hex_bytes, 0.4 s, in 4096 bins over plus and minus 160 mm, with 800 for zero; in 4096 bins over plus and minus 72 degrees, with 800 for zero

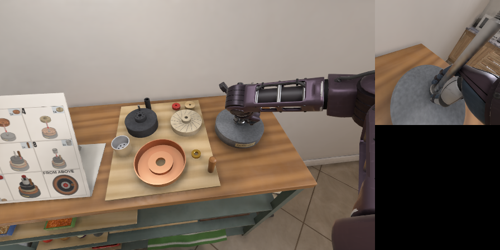R 191 467 442, -15 95 26, 94 6 35, 21, tips 8 22 104, 21 54 106, 6 59 105, -8 35 48, -18 35 43. Base. Camera 527, 0 75 66, 100 0 0

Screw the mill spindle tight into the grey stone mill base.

7FD8007FE7F580C818EAF8258057F180080080080080080080280E7F2800800800800800800
